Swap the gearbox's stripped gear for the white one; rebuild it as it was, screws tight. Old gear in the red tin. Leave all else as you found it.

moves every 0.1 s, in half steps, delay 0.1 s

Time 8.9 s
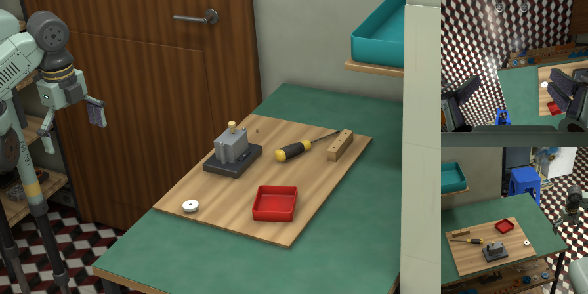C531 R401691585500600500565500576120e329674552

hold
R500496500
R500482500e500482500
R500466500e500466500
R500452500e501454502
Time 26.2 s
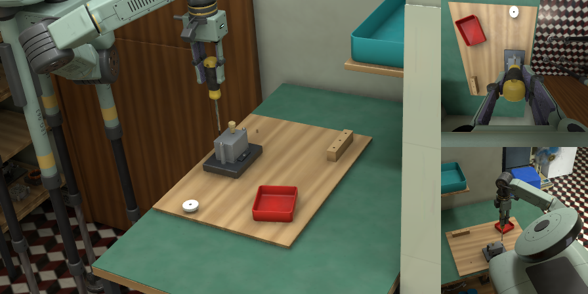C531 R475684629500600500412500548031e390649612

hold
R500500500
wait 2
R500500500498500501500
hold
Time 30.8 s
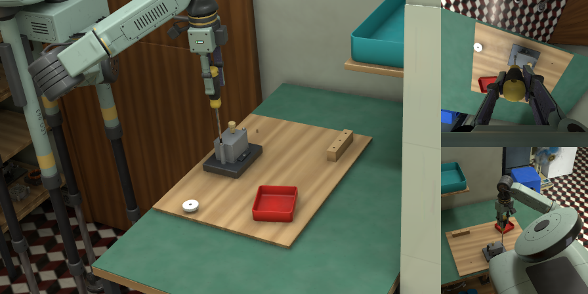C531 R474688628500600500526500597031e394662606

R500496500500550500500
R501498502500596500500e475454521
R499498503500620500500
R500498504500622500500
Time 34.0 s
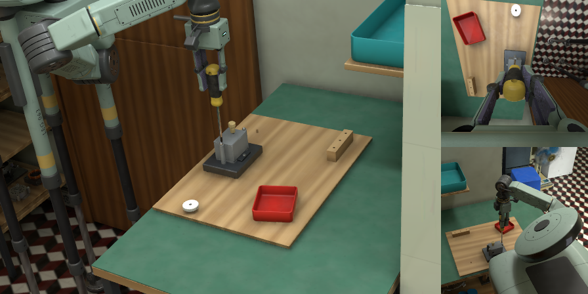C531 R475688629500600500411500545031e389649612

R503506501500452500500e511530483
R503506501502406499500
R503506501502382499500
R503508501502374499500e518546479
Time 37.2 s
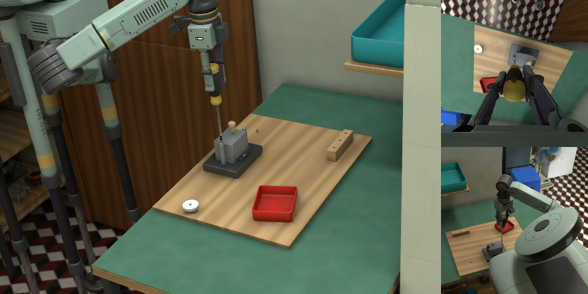C531 R474687629500600500534500594031e394659607

R500500504500618500500
R500500504499622498500e484466520
R499500503499624498500e497490506
R502500499502624499500e503504498
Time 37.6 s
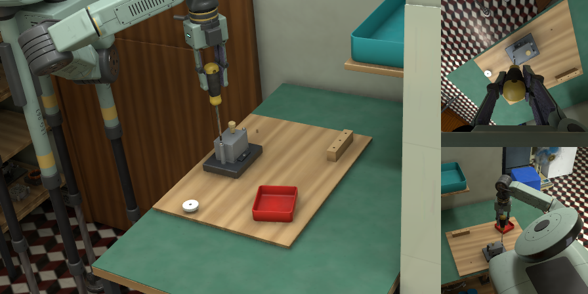C531 R474687630500600500592500538031e389650612

R500498500502626499500e503498501
R504500503500624500500e503498501
R503500501500624500500e506502499
R504500500500624500500e509508495
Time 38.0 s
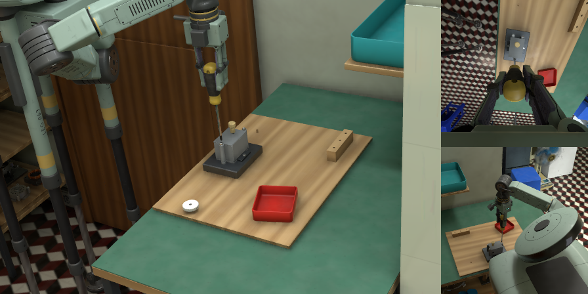C531 R475687630500600500587500451031e389650612

R504500500500624500500e503504498
R502498499500624500500e502500499
R502500499500624500500e500498500
R501500497500624500500e502502499
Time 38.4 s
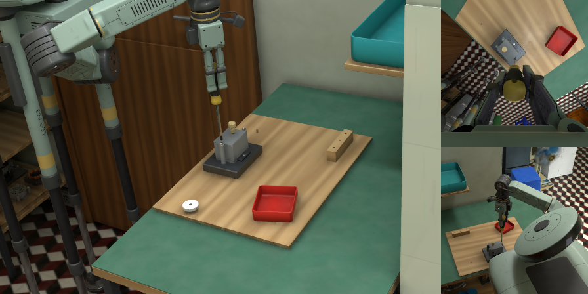C531 R475686629500600500517500401031e391651611

R501500497500624500500e503508496
R501498497500622500500e500502500
R501500497500624500500e497494504
R498500497500624500500e497496502
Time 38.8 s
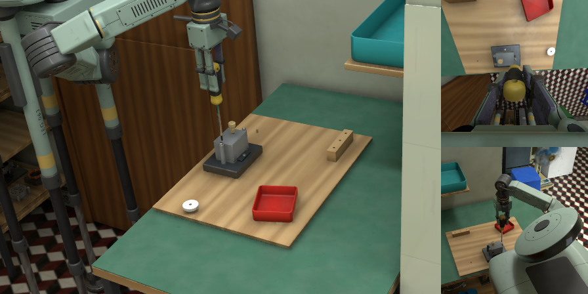C531 R476686629500600500434500425031e391651611

R498500497500624500500e500506496
R499500498500624500500e499502498
R497500499500622500500e497496504
R496498500500616500500e497502499
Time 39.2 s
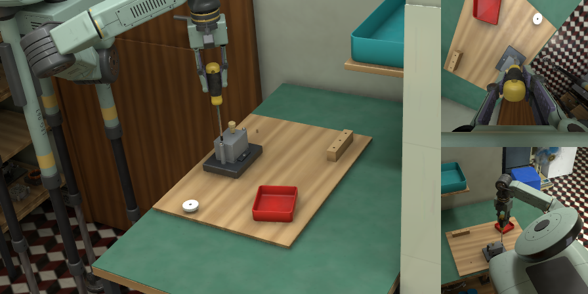C531 R475687628500600500400500504031e390651611

R497498499500576500500e502508495
R500500500500530500500
hold
hold
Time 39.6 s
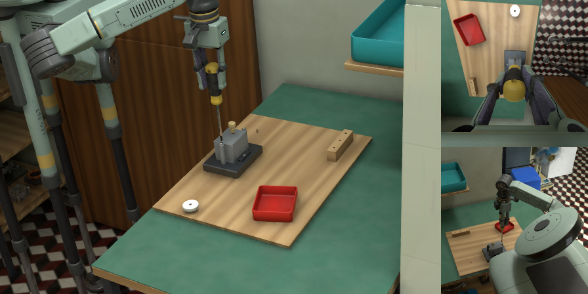C531 R475687628500600500412500548031e390652611

R499502498
R497506499
R497508499
R500508500500494500500
R503506501500454500500
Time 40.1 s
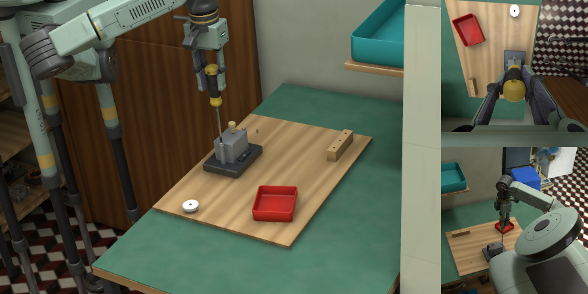C531 R475688628500600500412500548031e390652610

R503506501500412500500
R503506501500390500500
R503506501500386500500e513530486
R501506502500386500500e504512495
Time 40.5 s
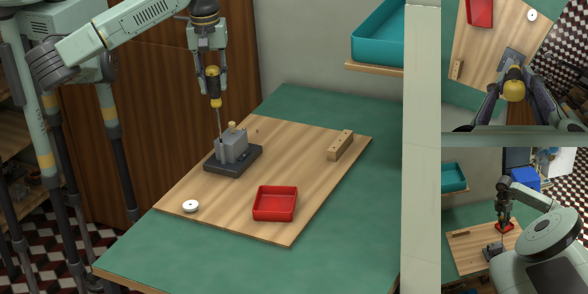C531 R475688628500600500400500498031e393659607

R502506503500384500500e500510496
R501506502500384500500e499504498
R499506503500384500500e499506498
R499506503500384500500e496506497
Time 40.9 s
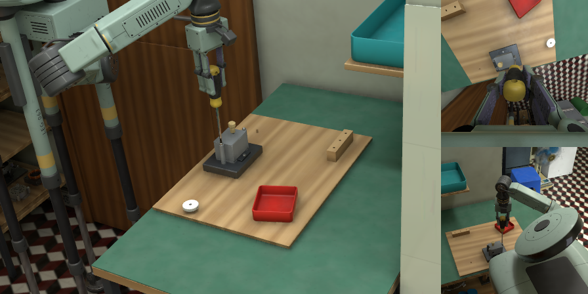C531 R475688629500600500433499425031e394660606

R498508501500384500500e494498501
R500508500501386502500e495502498
R498508501500386500500e496506497
R497508499500382500500e499504498
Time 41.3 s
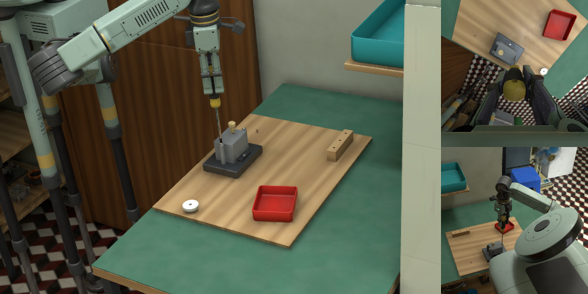C531 R475688629500600500509500400031e394660607

R497508499500386500500e496502500
R499508498501386502500e496500500
R502508499499384503500e500500500
R498508501498382501500e497502499
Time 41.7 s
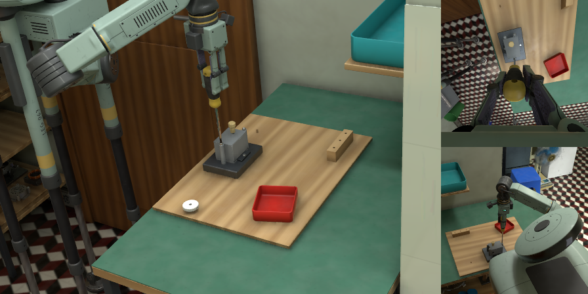C531 R474688629501600500579500439031e393660606

R498508497500384500500e496500500
R498508497500384500500e496500500
R502508495501384502500e503508496
R502508499498386501500e502504499
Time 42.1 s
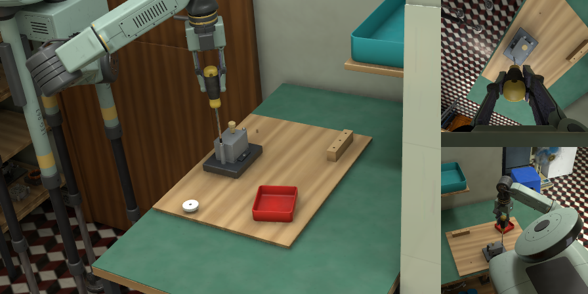C531 R474688629501600500598499518031e393660606

R502508499498386501500e497496502
R501508497500386500500e499504498
R501508497500392500500e503512494
R501508497500432500500e503510496
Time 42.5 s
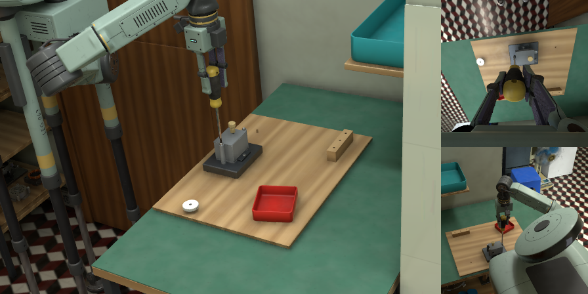C531 R474688629500600500553500585031e393661606

hold
hold
hold
R500498500
R500488500
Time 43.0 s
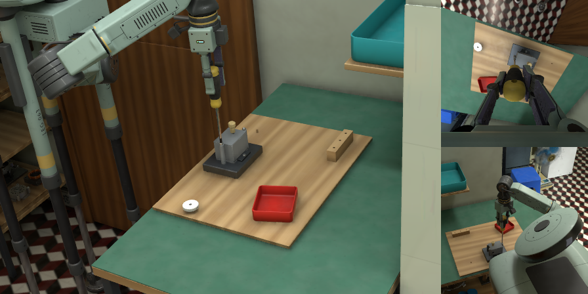C531 R474688628500600500525499597031e394662606

R500486500
R500490500500508500500
R500496500500550500500
R500500500500594500500e476452523
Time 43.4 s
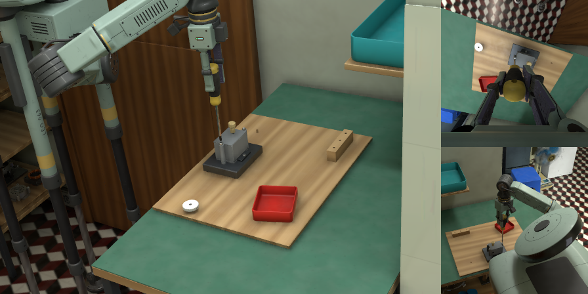C531 R474686628500600500527500596031e394660607

R499500503500618500500
R499498503500624500500e480454525
R501498502500626500500e492482511
R503500501500626500500e500500500
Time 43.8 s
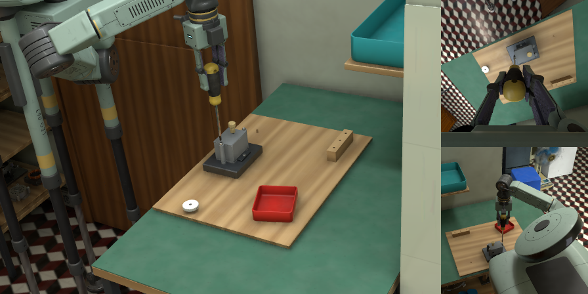C531 R474686629500600500586500551031e389651611

R500500504499622498500e501504497
R501500502500622500500e501502497
R503500501500624500500e503504496
R503500501500626500500e503500501
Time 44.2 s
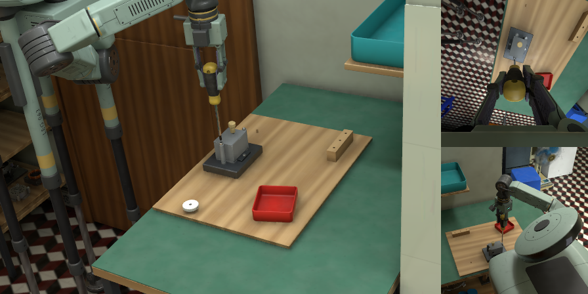C531 R474686629500600500594500465031e389651611

R502500499500624500500e498498501
R502498499500626500500e500500500
R502498499500624500500e501504497
R501500497500624500500e501506497
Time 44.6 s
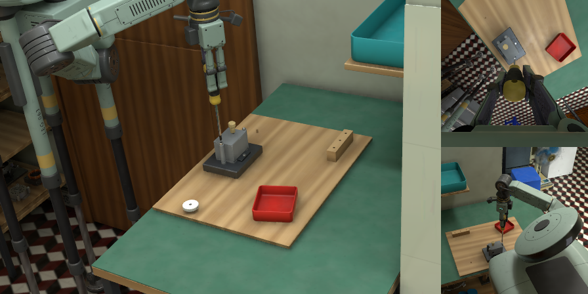C531 R475686629500600500531500405031e390650611

R501500497500622500500e498498501
R499500498500624500500e497496502
R499500498500624500500e498498501
R499500498500626500500e501506497
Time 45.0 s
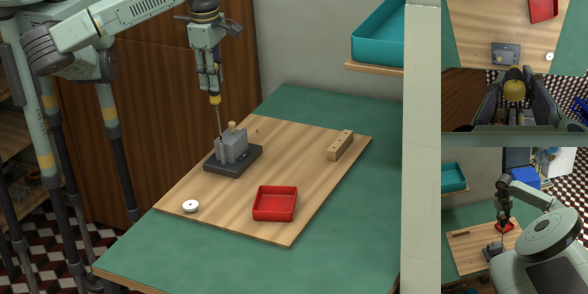C531 R475686629500600500446500416031e390650611

R499500498500624500500e498500501
R499500498500624500500e498498501
R499498498500624500500e502502499
R500500500500616500500e500500500
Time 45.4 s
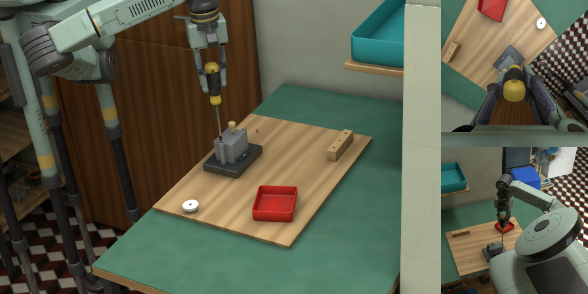C531 R475686628500600500400500491031e390650612

R498500501500576500500e500500500
hold
R500498500500504500500
hold
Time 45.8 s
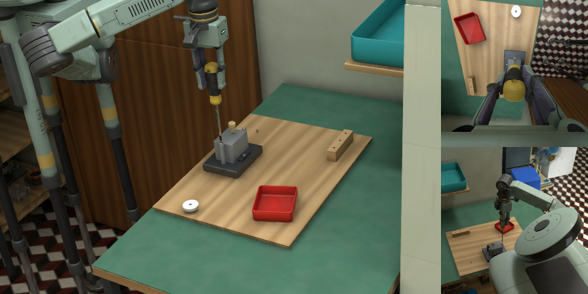C531 R474686628500600500410500545031e389651611

R500500500
R499504503
R499508503
R501510502
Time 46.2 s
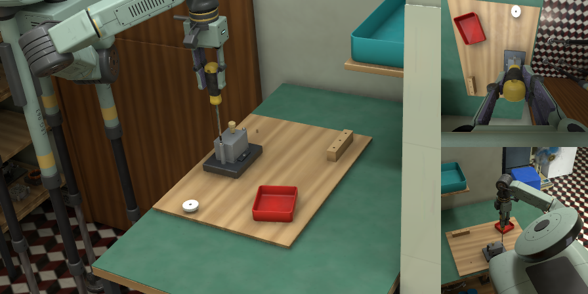C531 R475686628500600500410500545031e390651611

R501510502500492500500
R501506502500452500500
R501504502500406500500
R503506501501382502500
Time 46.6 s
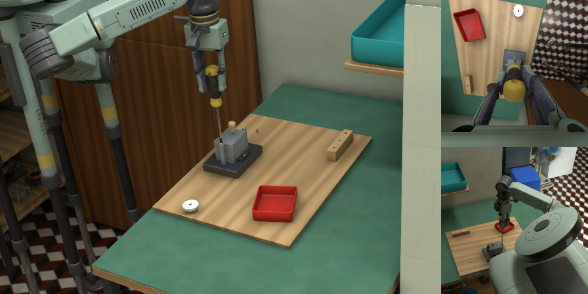C531 R475688629500600500405500532031e390653610

R503508501501378502500e517538481
R498508501502376499500e504520491
R498508501502374499500e500512496
R502508503501376502500e499504498
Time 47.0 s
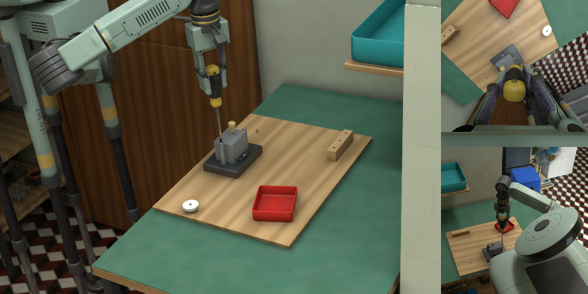C531 R475688629500600499414500448031e394660606

R501508502501376502500e498500501
R500508500503378501500e496506497
R500508500503378501500e496508497
R500508500503376501500e497502499
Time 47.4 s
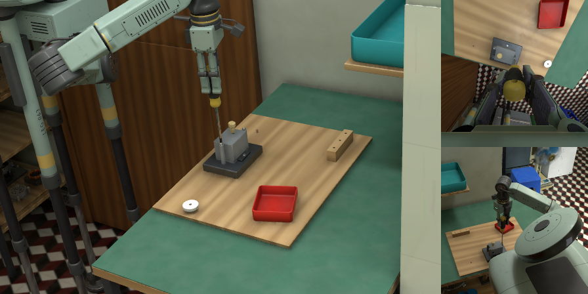C531 R475688629500600499486499401031e394660607

R497508504500376500500e495504498
R496508500502374499500e495508496
R499508498503376501500e495504498
R499508498503376501500e497502499
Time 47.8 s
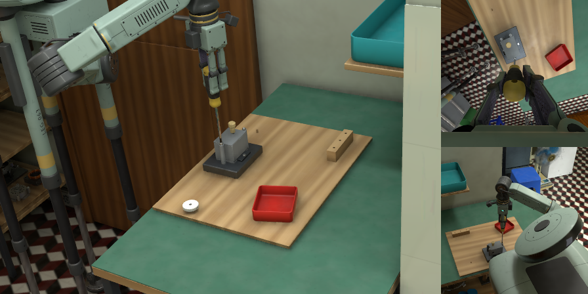C531 R474688630500600499568499427031e394660606

R500508500501376502500e501506497
R500508500501376502500e499504498
R500508500501376502500e496500500
R500508500501378502500e496506497
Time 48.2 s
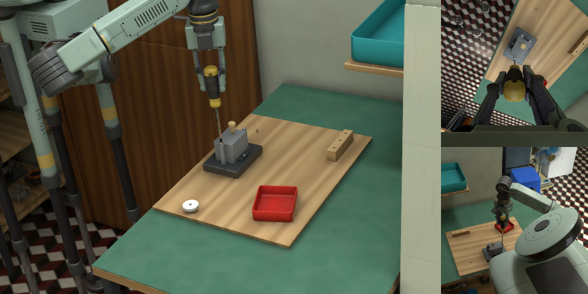C531 R474688629500600499600500508031e394660606

R500508500501376502500e498506497
R502508499501374502500e497502499
R500508496503382501500e500510496
R501508497503424501500
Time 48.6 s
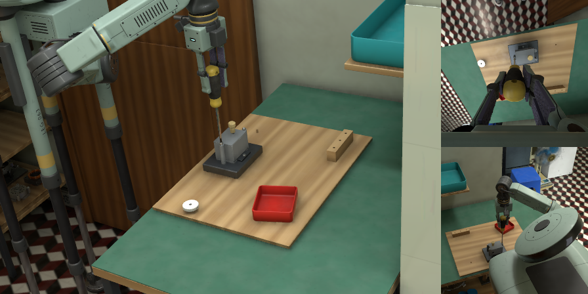C531 R474688629500600499557501582031e393660606

hold
hold
R499508503500500500500
hold
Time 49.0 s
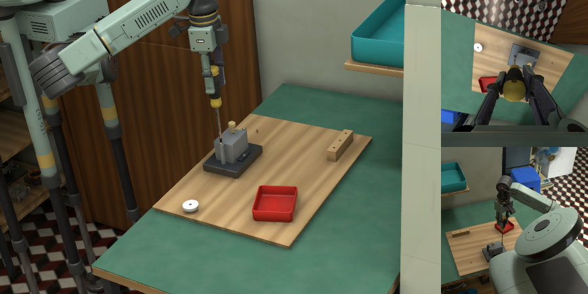C531 R474688629500600500527500596031e394662606

R500508500
hold
R500498500
R500490500
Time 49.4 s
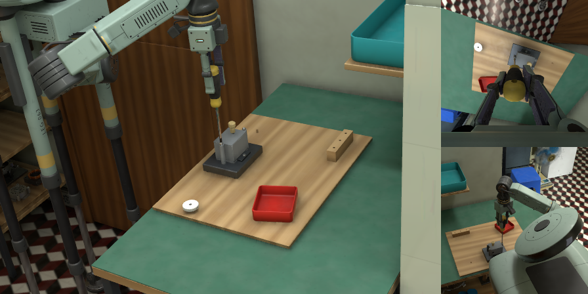C531 R474688629500600499526501596031e394662606

R500486500
R500490500500508500500
R500496500500550500500
R500500500500596500500e476454523
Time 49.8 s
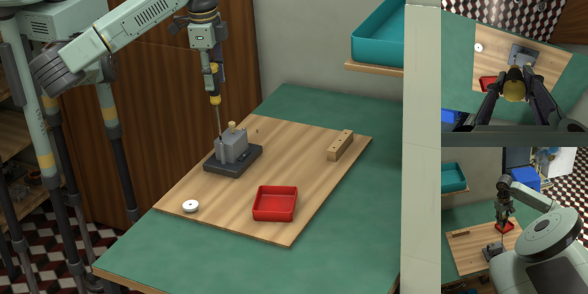C531 R474686629500600500528500596031e394661606

R500498500500620500500
R499498498502624499500e477456524
R500500500502624499500e485474515
R501500502500626500500e494490506
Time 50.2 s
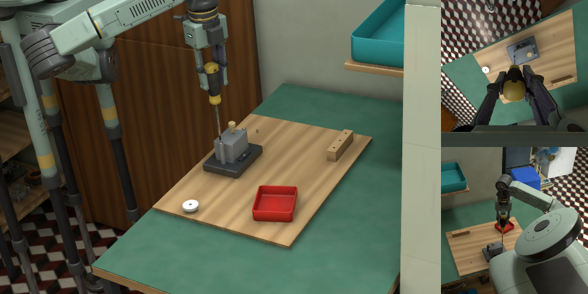C531 R474686629500600500587500550031e390651611

R501500502500626500500e502502499
R499500503499624498500e503510494
R500500500500624500500e501504497
R501500502500624500500e503500501
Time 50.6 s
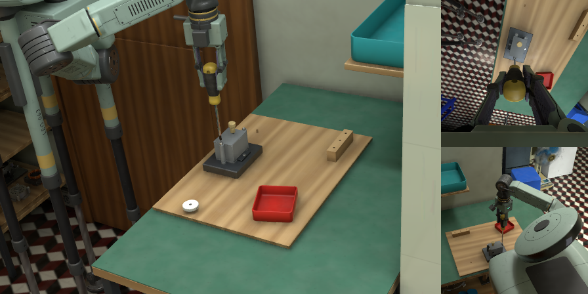C531 R474686629500600500593500463031e389651611

R501500502500624500500e501498502
R502500499500622500500e502500499
R502498499500626500500e503504496
R502500499500624500500e500500500
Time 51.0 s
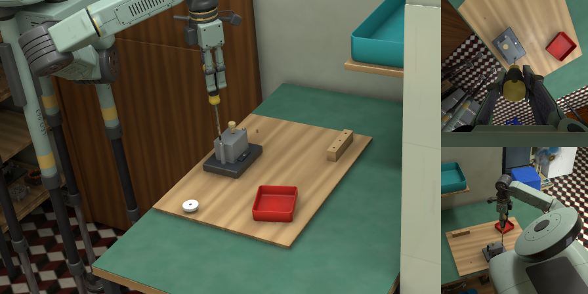C531 R474686629500600500529500404031e390650612

R500500500500624500500e498498501
R500500500500622500500e500500500
R502500499500624500500e501504497
R501500497500624500500e499496503
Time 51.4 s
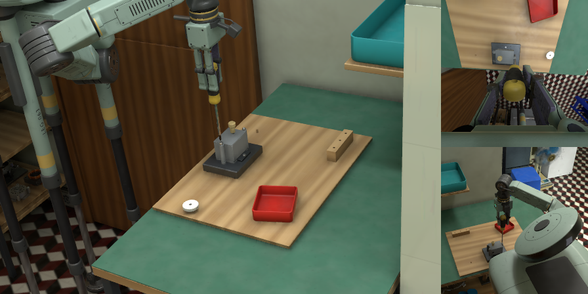C531 R475686629500600500444500417031e390651611

R499498498500626500500e497496502
R499498498500626500500e498500501
R500500500500626500500e501504497
R500500500500616500500e500502500
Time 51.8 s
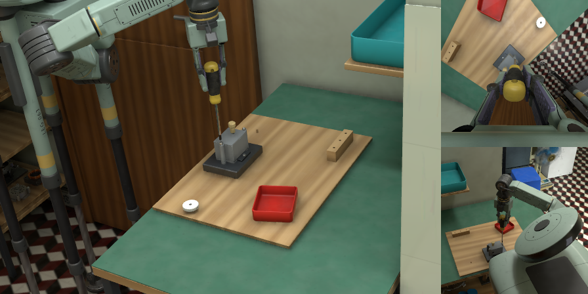C531 R475686629500600500400500491031e390650612

R498500501500574500500e500502500
hold
hold
R500500500500500500500
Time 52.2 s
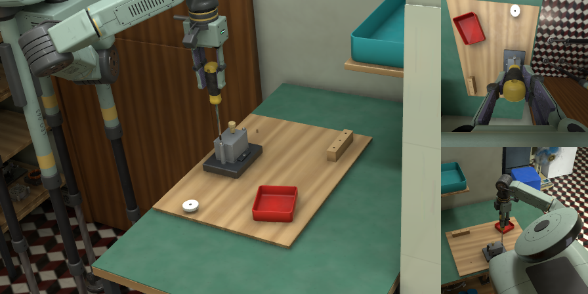C531 R474686629500600500411500546031e389651611

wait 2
R501502497
R503504496
R501508497
R502508499500492500500
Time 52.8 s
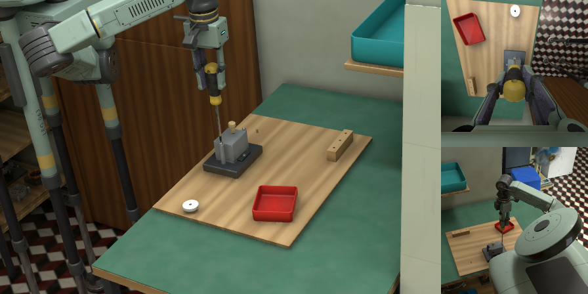C531 R475687628500600500411500546031e390651611

R500506500500452500500
R503506501500406500500
R502506499500380500500
R501506502500374500500e515536482
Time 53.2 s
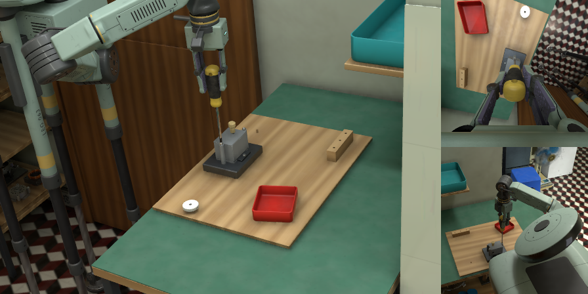C531 R475688628500600500401500515031e391656609

R501506502500376500500e502510495
R501506502500374500500e496504497
R498506501500374500500e498508497
R498506501500376500500e496502500
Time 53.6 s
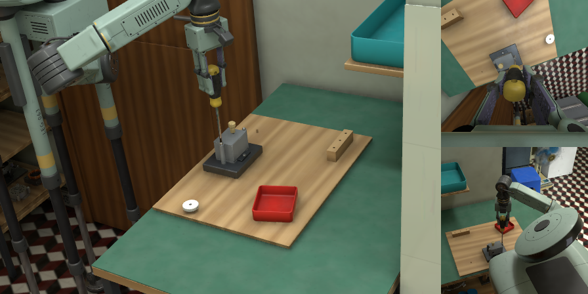C531 R475688629500600500427500432031e394660607

R497506499500376500500e496500500
R497506499500376500500e499504498
R498506501498376501500e497500499
R500506500498378501500e498498501
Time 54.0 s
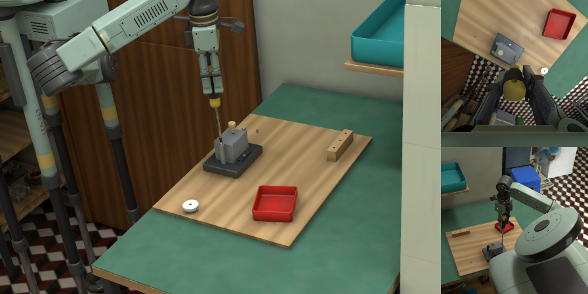C531 R475688629501600500509500400031e393660606

R499506498498374501500e502502499
R499506498498376501500e500502500
R499508498498378501500e497496502
R499508498498376501500e498500501
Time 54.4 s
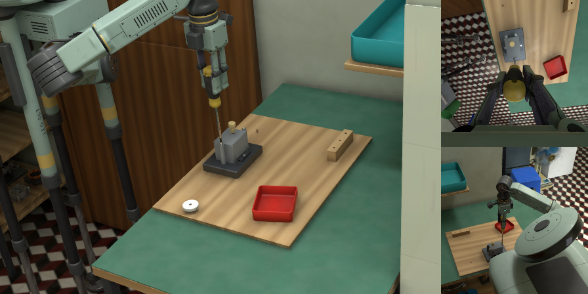C531 R474688629501600500583500444031e393660606

R501508497498374501500e501504497
R501508497498376501500e500500500
R502508499498376501500e498498501
R500508496500376500500e499506498
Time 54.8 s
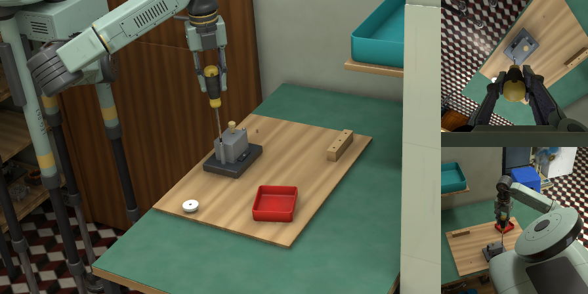C531 R474688629500600500595500530031e393660606

R500508496500376500500e499504498
R501508497500386500500e506512494
R502508499498424501500
R502508499498468501500
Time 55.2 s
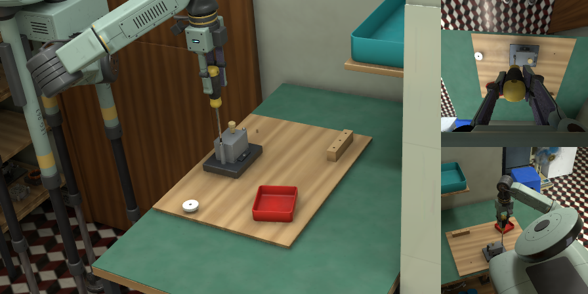C531 R474688628501600501540499592031e393661606

hold
hold
R500498500
R500488500
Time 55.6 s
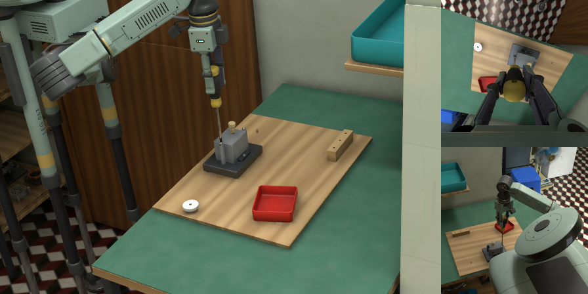C531 R474688628500600500526500597031e394662606

R500486500
R500490500500508500500
R500496500500550500500
R500498500500596500500e476454523
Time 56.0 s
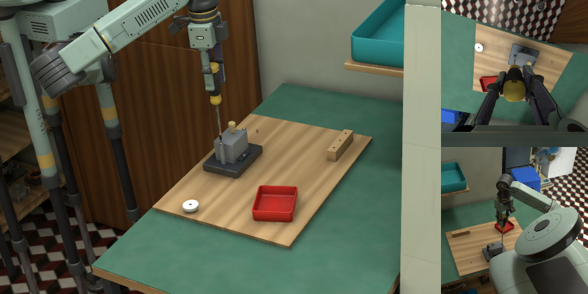C531 R474686628500600500532500595031e395661606

R500498500500618500500
R501500502500624500500
R499500503499626498500e484472516
R499500503499624498500e492494502
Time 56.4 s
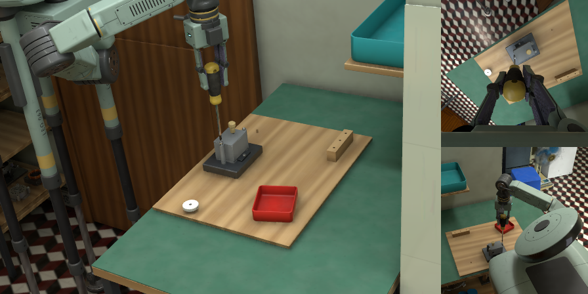C531 R475686629499600500592501539031e390651611

R498500501501624497500e498504497
R500500500502624499500e503506496
R499500498502624499500e501498502
R503498501500626500500e501496502
